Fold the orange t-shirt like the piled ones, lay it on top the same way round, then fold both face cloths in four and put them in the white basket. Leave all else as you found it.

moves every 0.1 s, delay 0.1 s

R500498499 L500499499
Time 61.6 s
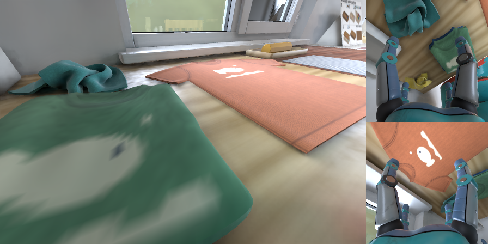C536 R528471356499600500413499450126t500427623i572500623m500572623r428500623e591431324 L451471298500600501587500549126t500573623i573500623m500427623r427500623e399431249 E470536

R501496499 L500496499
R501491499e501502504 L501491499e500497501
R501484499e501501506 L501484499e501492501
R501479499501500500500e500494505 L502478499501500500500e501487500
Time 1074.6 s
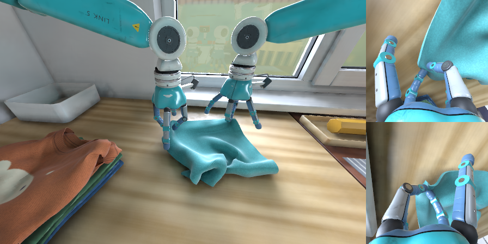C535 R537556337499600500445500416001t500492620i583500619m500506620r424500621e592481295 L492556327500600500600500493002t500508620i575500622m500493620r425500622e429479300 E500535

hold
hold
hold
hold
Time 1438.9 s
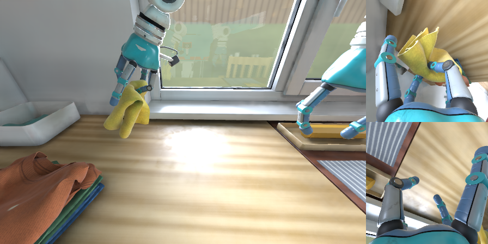C530 R564532300499600500402500521045t500470623i596500609m500529623r407500611e628460270 L466523334454588506588547490008t500510620i576500622m500489620r425500622e434450298 E500530

L472487508
L472490508
L471492508500499501500
L470493507
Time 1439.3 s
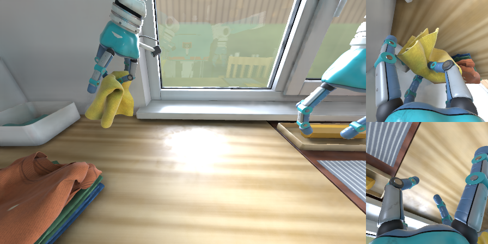C530 R564532300499600500402500521045t500470623i596500609m500529623r407500611e628460270 L454518338454588506588547490008t500510620i576500622m500489620r425500622e424447297 E500530

L468494507501499500500
L467494508501499500500
L467494508501499501500
L468494508501499501500
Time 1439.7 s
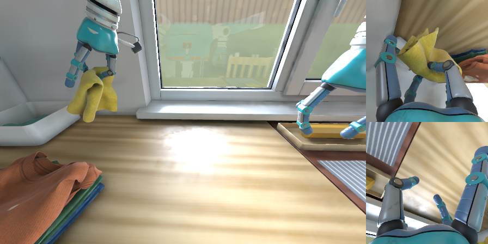C530 R564532300499600500402500521045t500470623i596500609m500529623r407500611e628460270 L440516342453588506588547492008t500510620i576500622m500489620r425500622e415445295 E500530

L468494508501499500500e483496494
L467495508501499500500
L466496507501499501500
L467497507501499501500
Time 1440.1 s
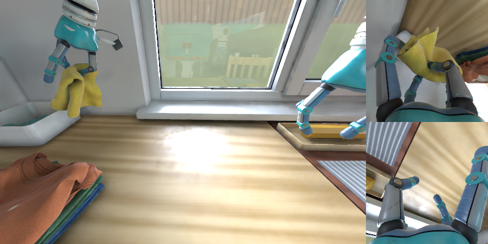C530 R564532300499600500402500521045t500470623i596500609m500529623r407500611e628460270 L426515346453588506588548493008t500510620i576500622m500489620r425500622e407444292 E500530

L466497507501499500500
L466497506501499500500
L467498506501498501500
L468498507
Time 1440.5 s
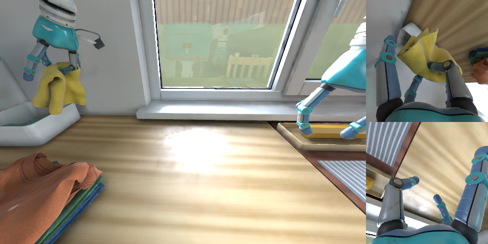C530 R564532300499600500402500521045t500470623i596500609m500529623r407500611e628460270 L412514350452588506588548496008t500510620i576500622m500489620r425500622e399445290 E500530

L468498507500498501500
L467498506500497501500
L466499506501497501500
L466499507501498501500
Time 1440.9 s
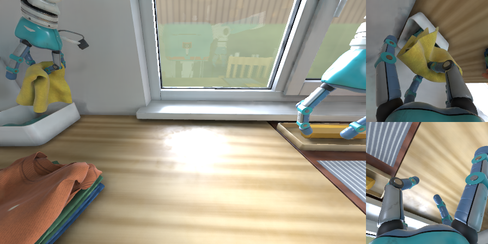C530 R564532300499600500402500521045t500470623i596500609m500529623r407500611e628460270 L397514353451587505587549499008t500510620i576500622m500489620r425500622e395447288 E500530

L467500506501498501500
L468500506501498501500
L467499505501498501500
L467500505501498501500
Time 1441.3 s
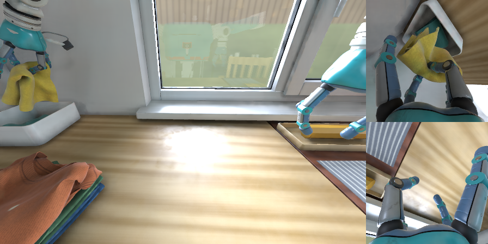C530 R564532300499600500402500521045t500470623i596500609m500529623r407500611e628460270 L383515356450586504587550502008t500510620i576500622m500489621r425500622e391450287 E500530

L468500504501497501500
L469500504500497501500
L469502503500497501500
L469505502500497501500
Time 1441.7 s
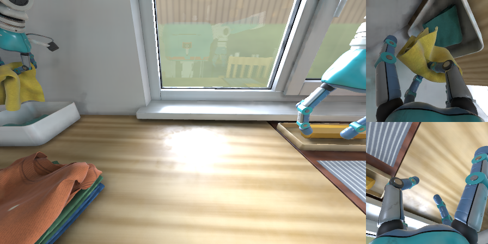C530 R564532300499600500402500521045t500470623i596500609m500529623r407500611e628460270 L369516359449586502586551506008t500510620i576500622m500489621r425500622e389453287 E500530

L470509501501497501500
L471512501501496501500
L474512501500496501500
L479512501500497501500
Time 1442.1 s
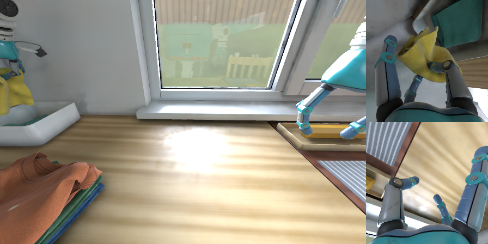C530 R564532300500600500402500521045t500470623i596500609m500529623r407500611e628460270 L356521360448585500585552511008t500510620i576500622m500489621r425500622e390460288 E500530

L484509501
L488507500501498500500
L494503499
hold
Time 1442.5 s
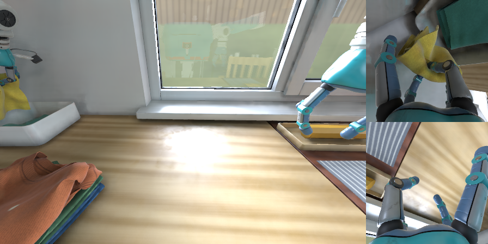C530 R564532300500600500402500521045t500470623i596500609m500529623r407500611e628460270 L349525360448585498585552514008t500510620i576500622m500489620r425500622e393468291 E500530

hold
hold
hold
hold
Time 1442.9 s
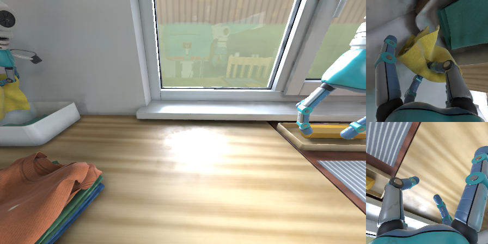C530 R564532300500600500402500521045t500470623i596500609m500529623r407500611e628460270 L349525360448585498584552514008t500510620i576500622m500489621r425500622e393469291 E500530

E505498
E526491
E559481
E591471
E611465
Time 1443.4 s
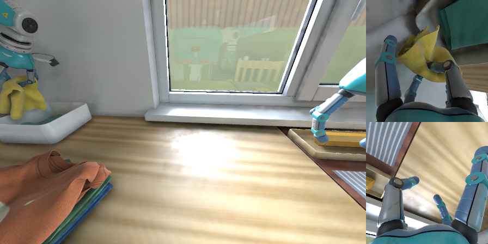C528 R571533293499600500405500530045t500470623i596500609m500529623r407500611e632461258 L362526374448585503585552506008t500510620i576500622m500489621r425500622e399469301 E505528

E612465
E594471
E561481
hold
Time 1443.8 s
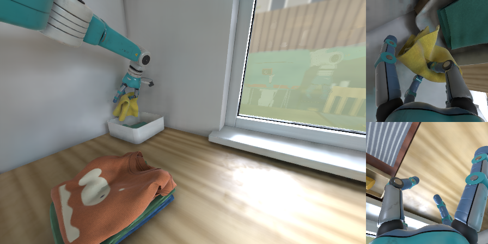C520 R592536254499600500428500570045t500470623i596500609m500529623r407500611e631464195 L442529419455585526579552467008t500510620i576500622m500489621r425500622e442472337 E532520

hold
hold
hold
hold
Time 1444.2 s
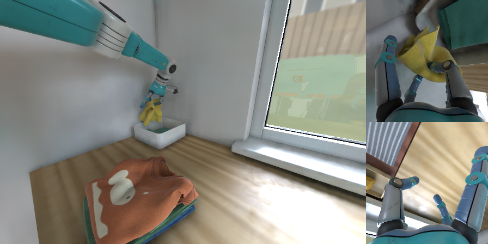C518 R595537244499600500436500577045t500470623i596500609m500529623r407500611e627465181 L462530424458585531575552459008t500510620i576500622m500489621r425500622e454473343 E538518

hold
L499500500
L499501499
L500503499500499500500
L500504499
L500506498500499500500
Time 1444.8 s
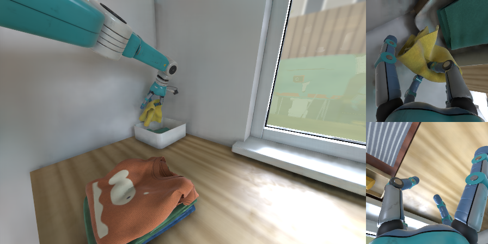C518 R595537244499600500436500577045t500470623i596500609m500529623r407500611e627465181 L462531424458585531575552459008t500510620i576500622m500489621r425500622e455474343 E538518

L500505498
L500506498500499500500
L500507498500498500500
L500507498
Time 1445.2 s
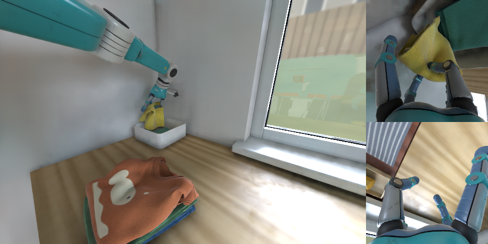C518 R595537244499600500436500577045t500470623i596500609m500529623r407500611e627465181 L463534424457585530576552460008t500510620i576500622m500489620r425500622e456476342 E538518

L501506498501499500500
L501506498
L500506498
L500506498500499499500
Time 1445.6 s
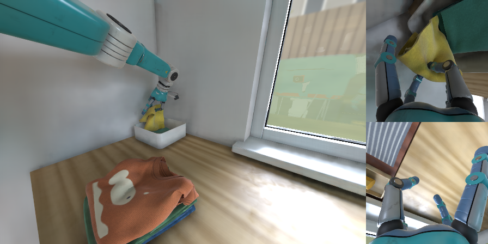C518 R595537244499600500436500577045t500470623i596500609m500529623r407500611e627465181 L463538423457585530576552461008t500510620i576500622m500489620r425500622e457479342 E538518

L500505498
L500503498
L501501499
L500500499501499500500
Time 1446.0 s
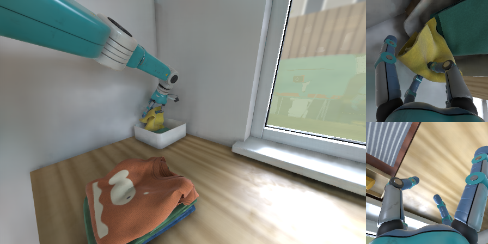C518 R595537244499600500436500577045t500470623i596500609m500529623r407500611e627465181 L463541422457586529577551462008t500510620i576500622m500489620r425500622e457480342 E538518

L500499499
hold
hold
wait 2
L500496499500500501500
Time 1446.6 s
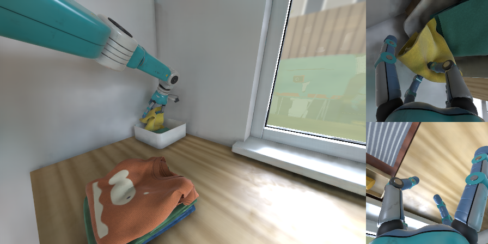C518 R595537244499600500436500577045t500470623i596500609m500529623r407500611e627465181 L463541422457585529577552463008t500510620i576500622m500489620r425500622e457480342 E538518

L500494498501501501500
L501492498502501502500
L500491498502501503500
L502491497502501503500
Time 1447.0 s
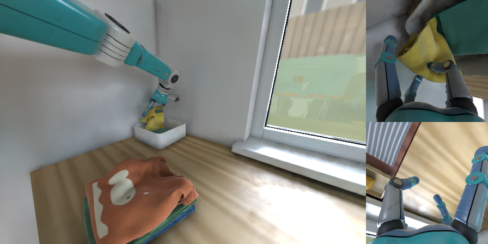C518 R595537244499600500436500577045t500470623i596500609m500529623r407500611e627465181 L464539422456584531576554463008t500510620i576500622m500489621r425500622e456478343 E538518

L502490497502501503500
L501492497502501504500
L502493497503501505500
L504495497503501505500
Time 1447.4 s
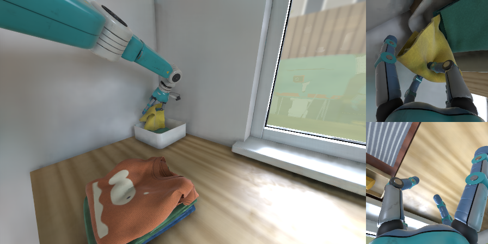C518 R595537244499600500436500577045t500470623i596500609m500529623r407500611e627465181 L464536421452581534572559463008t500509620i576500622m500489621r425500622e455474343 E538518

L503496497503501506500
L503496497503500506500
L503496497503500506500
L503497496503501506500e509497499
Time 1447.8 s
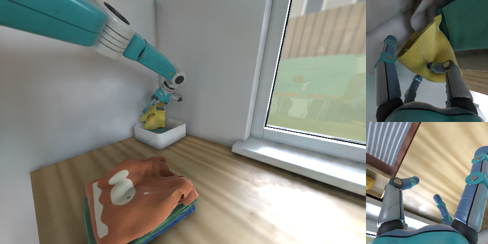C518 R595537244499600500436500577045t500470623i596500609m500529623r407500611e627465181 L466535420446575538566566465008t500509620i576500622m500488621r425500622e456473342 E538518

L504498496503501506500
L503497496503501505500
L502498497502500505500
L501498498502500504500
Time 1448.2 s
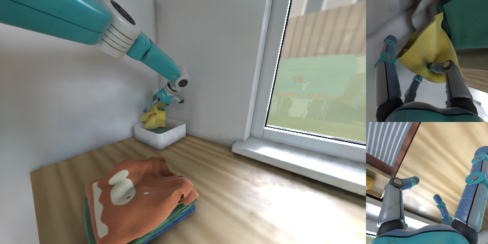C518 R595537244499600500436500577045t500470623i596500609m500529623r407500611e626465181 L467534419440568542560573467007t500509619i576500622m500488621r425500622e459472342 E538518

L502499498
L500498498501500501500
hold
hold
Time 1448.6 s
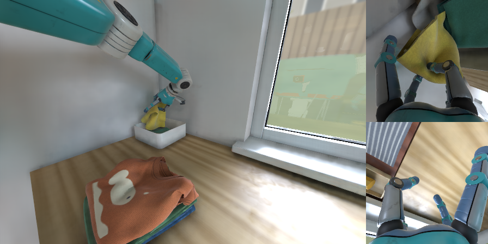C518 R595537244499600500436500577045t500470623i596500609m500529623r407500611e627465181 L468534419438565543557576468007t500508619i576500622m500488621r425500622e461473341 E538518

hold
hold
hold
hold
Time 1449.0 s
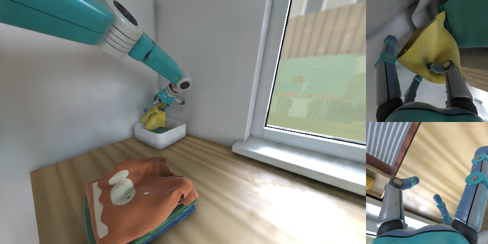C518 R595537244499600500436500577045t500470623i596500609m500529623r407500611e627465181 L468534419437565543557576469007t500508619i576500622m500488621r425500622e461473341 E538518

hold
hold
hold
hold
L499497500
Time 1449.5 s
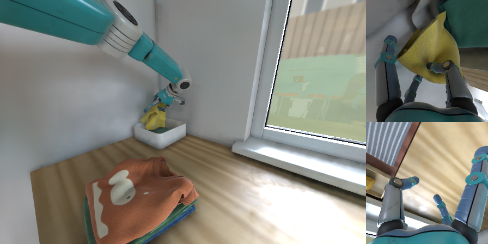C518 R595537244499600500436500577045t500470623i596500609m500529623r407500611e627465181 L468534419437565543557576469007t500508619i576500622m500488621r425500622e461473341 E538518

L498496501
L497494502
L496494503500500499500
L495494503499500499500
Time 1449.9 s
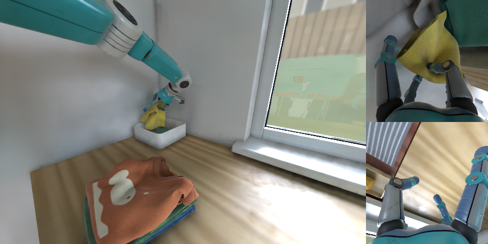C518 R595537244499600500436500577045t500470623i596500609m500529623r407500611e627465181 L467533419438565543557576468007t500508619i576500622m500488621r425500622e461473341 E538518

L494496504499500499500
L492498505499500498500
L491499506499500498500
L494500504499500498500
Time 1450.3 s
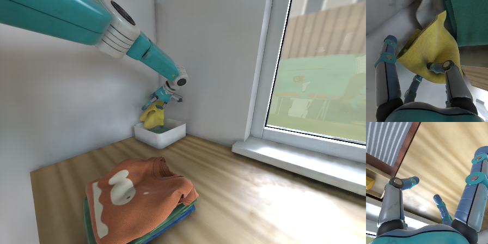C518 R595537244499600500436500577045t500470623i596500609m500529623r407500611e626465181 L464532422439567542559574467007t500508619i576500622m500488621r425500622e459473342 E538518

L497502502499500498500
L498505500
L499508499499500499500
L501506498499501498500
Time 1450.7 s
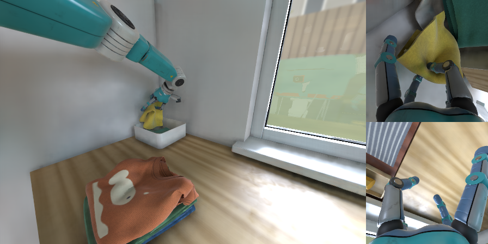C518 R595537244499600500436500577045t500470623i596500609m500529623r407500611e627465181 L463534423441569541561572466007t500509619i576500622m500488621r425500622e459474342 E538518

L502502497498502497500
L503500496497502497500
L505500494497502496500
L507499493497502496500
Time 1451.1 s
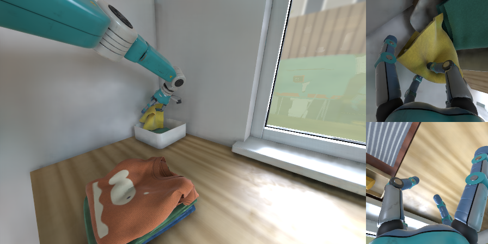C518 R595537244499600500436500577045t500470623i596500609m500529623r407500611e627465181 L465536422445573540562568462008t500509620i576500622m500488621r425500622e458474342 E538518

L508499492497502497500
L507500492497502497500
L507500493497502497500
L506501494497503497500
